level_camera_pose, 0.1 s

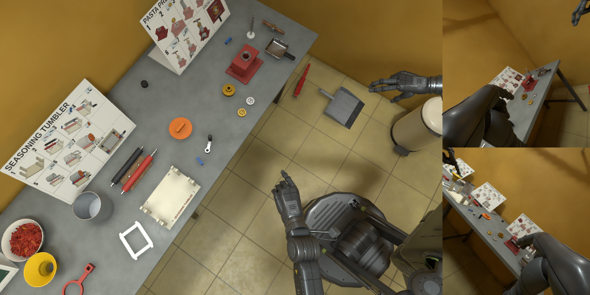R 585 982 496, -45 89 11, -86 -47 20, 96, tips 15 -12 123, 23 106 124, 6 106 125, -10 40 66, -21 39 60. L 206 982 149, -7 89 45, 14 46 -88, 72, tips 15 12 123, 15 -105 124, 6 -44 75, -10 -40 66, -21 -39 60. Base. Camera 1225, -1 96 29, 100 1 0
R646746374455589511414453520096t500500500i500500500m500500500r500500500l500500500 L551746287493589545514546412072t500500500i500500500m500500500r500500500l500500500 B500500500

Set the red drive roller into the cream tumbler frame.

Ri499500500r500500501 L552745287493589545514546412072i500500501l501500500 B520532508
